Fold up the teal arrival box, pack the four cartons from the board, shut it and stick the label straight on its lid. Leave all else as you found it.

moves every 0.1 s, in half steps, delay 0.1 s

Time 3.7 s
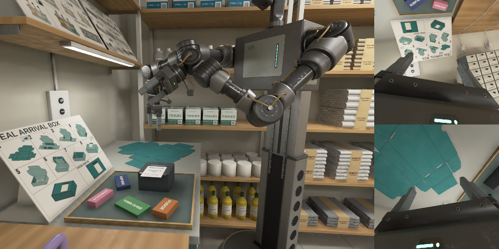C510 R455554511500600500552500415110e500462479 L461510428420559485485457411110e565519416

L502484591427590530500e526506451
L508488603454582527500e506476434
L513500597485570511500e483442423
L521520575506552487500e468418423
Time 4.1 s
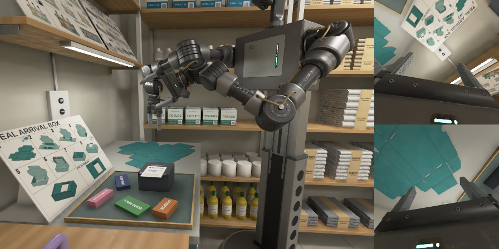C510 R456554511500600500552500415110e500462479 L462507447410541516456421458110e569520406

L529532553506540471500e459396431
L531532534496530465500e454382443
L528530513483522467500e452374457
L522528490476514469500e456368468
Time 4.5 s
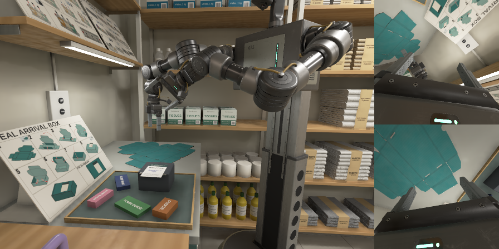C510 R455554511500600500552500415110e500462479 L467513458427556538433431473110e562500392

L520522467472508471500e464366475
L527508447473502472500e477366475
L543490439479498475500e493372471
L567472442487496476500e511370459
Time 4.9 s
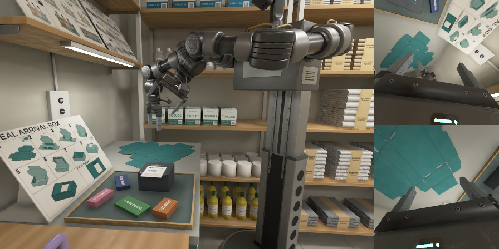C510 R455554511500600500552500415110e500462479 L473517450441576529419442488110e555474386

L592468449493494474500e525376458
L609472448496492471500e538380458
L617478444497488466500e545388462
L621482440496484465500e550396469
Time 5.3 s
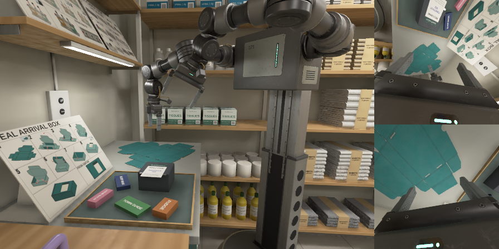C510 R455554511500600500552500415110e500462479 L492511439456587522410458486110e560448377

L621484437494480466500e552404476
L619488436491476467500e554414480
L617486439493476468500e554422485
L611486442492476469500e552432488
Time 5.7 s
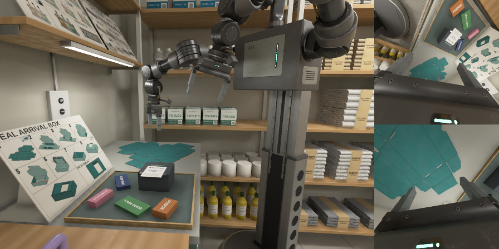C510 R455554511500600500552500415110e500462479 L517508425474596512406478473110e571428371

L603486448492476472500e549442489
L593488455492476475500e542452494
L581490463494478479500e539456497
L568492471496482483500e534466497
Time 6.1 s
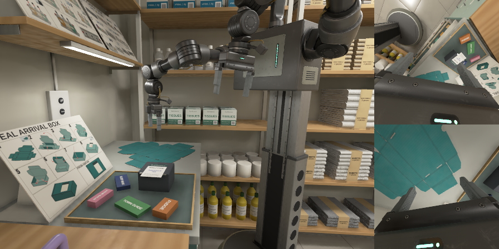C510 R455554511500600500552500415110e500462479 L538505414491600504410493457110e581415368

L555492478496486486500e525476498
L540494484495490491500e517484499
L526496491497494495500e510490501
L511498496e506494502
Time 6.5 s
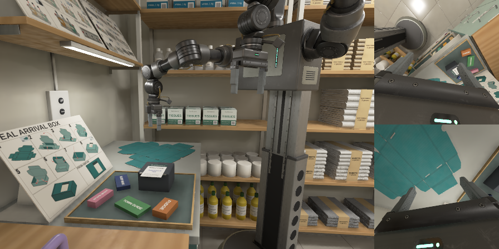C510 R455554511500600500552500415110e500462479 L549504409499600500414499448110e587410368

L503500500500500497500e502496501
Le497502500
L499500502500500500500
hold
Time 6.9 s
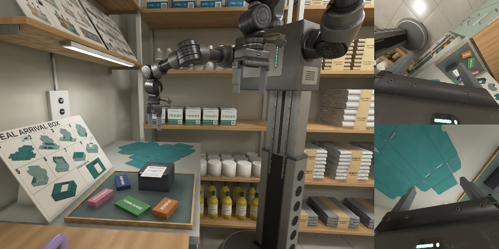C510 R455554511500600500552500415110e500462479 L550504409500600500415500448110e588409368

R499500502
R491500511502504504500
R478500526504510508500e495516506
R461498543507514514500e491524511
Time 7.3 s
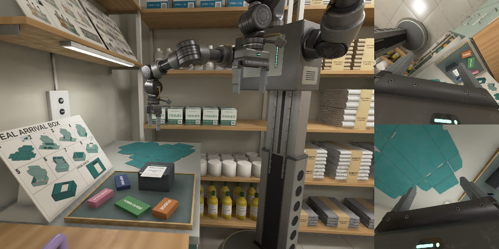C510 R454554513498600501550502414110e500462479 L550504409500600500415500448110e588409368

R447496560507518519500e491534514
R434490575509522526500e487538518
R424482588511524530500e490552521
R414472593512524536500e489556525
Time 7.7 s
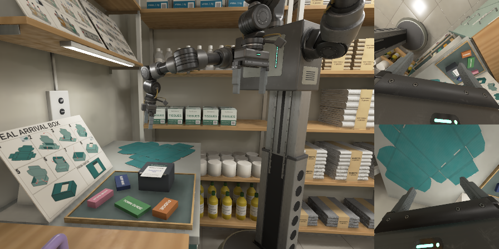C510 R442553526484598508536514408110e498469482 L550504409500600500415500448110e588409368

R410464594513522540500e491564529
R407452592512520544500e493570533
R409442580510514545500e498576537
R410434563508506543500e501580543
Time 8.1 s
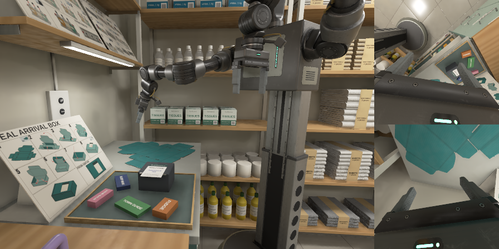C510 R423544545459589521515529406110e496482488 L550504409500600500415500448110e588409368

R417434543508498540500e505580544
R426438516506492539500e511584546
R437446488503486534500e518584547
R450460463501480524500e520582551
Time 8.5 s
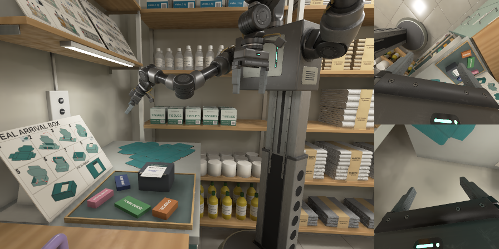C510 R406531553436573524507537407110e496498498 L550504409500600500415500448110e588409368

R463482445500474516500e523578556
R474518434498466506500e528584566
R492558438495460493500e532584577
R513592459495458481500e531578584
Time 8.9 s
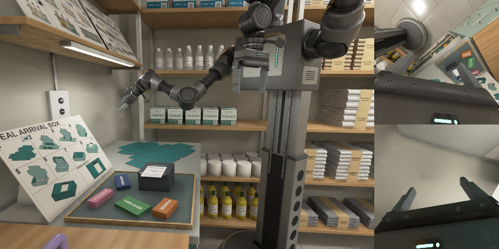C510 R399530541427568509523537410110e500514509 L550504409500600500415500448110e588409368

R533604483496462471500e530564580
R547604500497466466500e526550574
R552590510500474466500e524538562
R552574512502480470500e518528549
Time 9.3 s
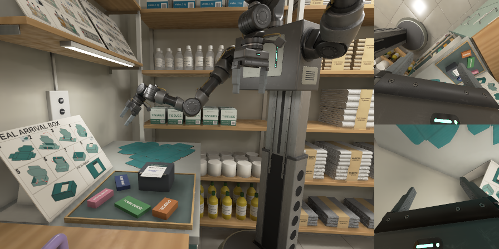C510 R406551538443582491551527419110e506527526 L550504410500600500415500448110e588409368

R545556512502486476500e514520536 L501500498
R531536510501492483500e509512523
R515518507
hold
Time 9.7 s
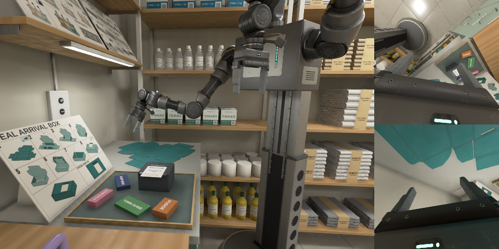C510 R414562540457590489562520424110e509532535 L550504409500600500415500448110e588409368

R501500498
hold
hold
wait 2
R496494499502498501500
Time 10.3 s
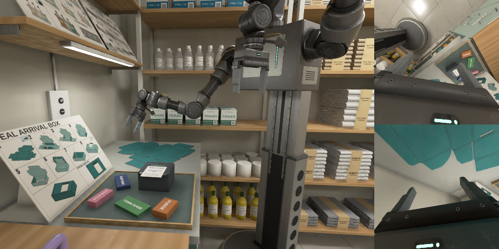C510 R414562540458590488562519424110e509532535 L550504409500600500415500448110e588409368

R487482494505496504500
R476464488506494508500
R465444476511490512500e486492514
R457428467516488519500e483490520
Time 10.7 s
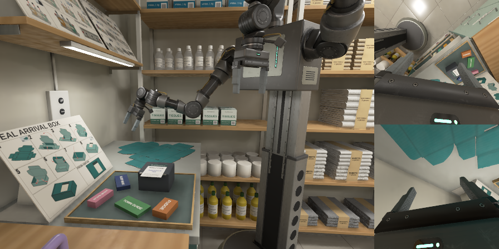C510 R411557538454588490563524427110e508531536 L550504409500600500415500448110e588409368

R456416456519484521500e479486522
R456406440521480525500e475482523
R464404425524476528500e472480527
R477408413527472528500e471476528
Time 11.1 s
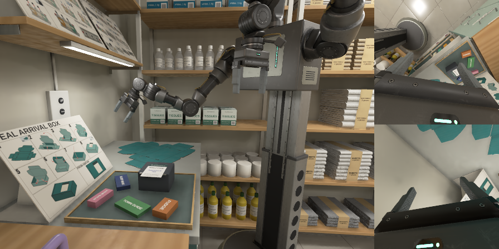C510 R401539528442581497566545440110e503528541 L550504409500600500415500448110e588409368

R491418401528470526500e471474531
R508438400528468526500e472472534
R524460400530466523500e473472535
R542486410531464519500e475472536
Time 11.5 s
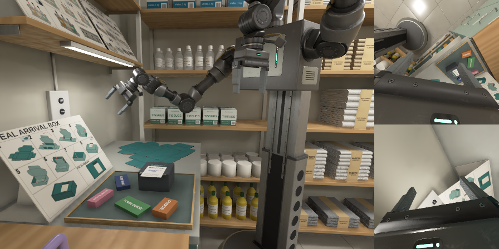C510 R401523508428569499565568466110e497522548 L550504409500600500415500448110e588409368

R553512424532466514500e476472538
R561536446534466510500e479472537
R564554470533468507500e485472540
R566566496533472501500e486476538
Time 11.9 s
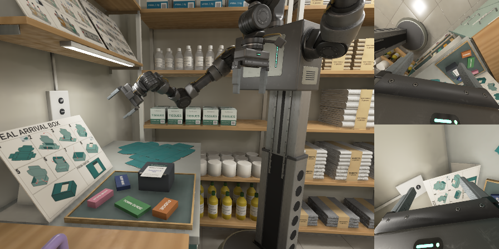C510 R412527494421562497562579500110e491516556 L550504409500600500415500448110e588409368

R561572517533476499500e489476535
R555568534531480497500e490478531
R551566545529484496500e492482528
R540556549525488495500e496482523
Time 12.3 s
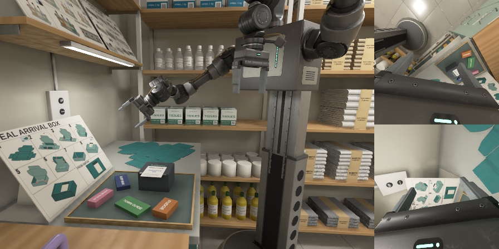C510 R425541498421562498559576528110e488510565 L550504409500600500415500448110e588409368

R531546550522492495500e497486519
R524534543517494496500e500488516
R517522530511496496500e499494507
R509512518507498498500e502496501
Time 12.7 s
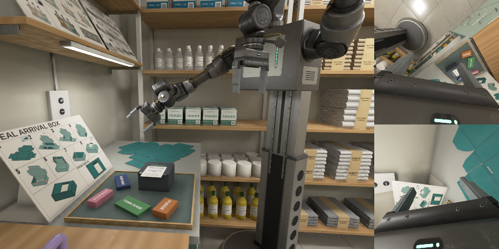C510 R431550507423564502559569542110e487506570 L550504409500600500415500448110e588409368

R502506507504500498500
hold
hold
hold
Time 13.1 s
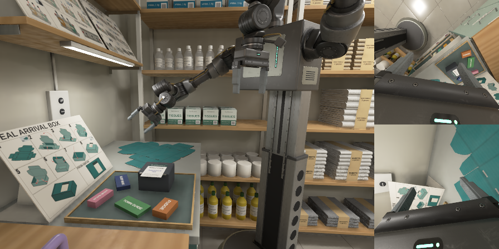C510 R432551509423564504559568544110e487506570 L550504409500600500415500448110e588409368

hold
R502498491497500500500
R505494473493496496500e493494489
R510488448487492494500e487484481
R518482426481490492500e480478470
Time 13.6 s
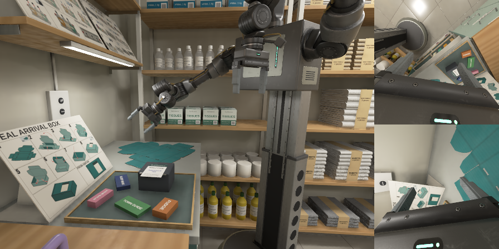C510 R432551506424565501559568543110e486506569 L550504410500600500415500448110e588409368

R527476403476488488500e475474461
R537466385472484484500e472464453
R549458377470480480500e469454450
R564450368470476477500e466444448
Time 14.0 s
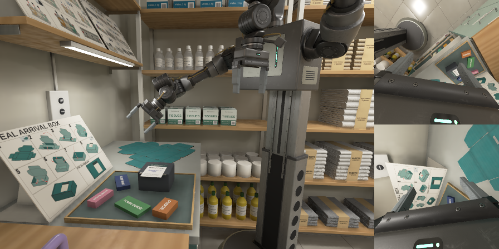C510 R437546487430570484561570537110e482500561 L550504409500600500415500448110e588409368

R576442366472474474500e466430438
R590436372476474469500e467420433
R602434385481472466500e472410434
R612434404490472465500e476400435
